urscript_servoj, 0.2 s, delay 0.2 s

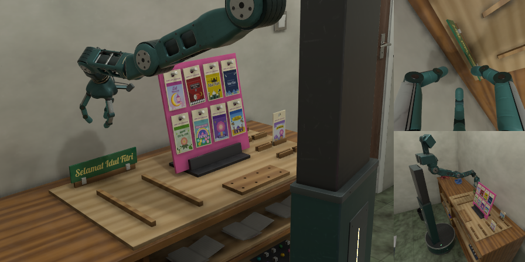R joints 2 60 32 -44 -68 -96, 730 -105 224, 24 -6 -97, -27 95 -12, 53, tips 0 -35 152, 30 18 153, -30 17 152. Torso joints 773. Base. Camera -477 972 676, 57 -76 -30, -81 -59 -4
servoj([0.0416, 1.0445, 0.5568, -0.7608, -1.1932, -1.6842])
rq_move(163)
set_thumb([0.000, -0.035, 0.152])
set_index([0.030, 0.018, 0.153])
set_middle([-0.030, 0.017, 0.152])
set_torso([0.773])
set_base([0.000, 0.000, 0.0000])

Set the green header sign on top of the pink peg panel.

servoj([0.0415, 1.0407, 0.5824, -0.7552, -1.2094, -1.7009])
set_index([0.031, 0.017, 0.153])
set_middle([-0.030, 0.018, 0.152])
set_torso([0.725])
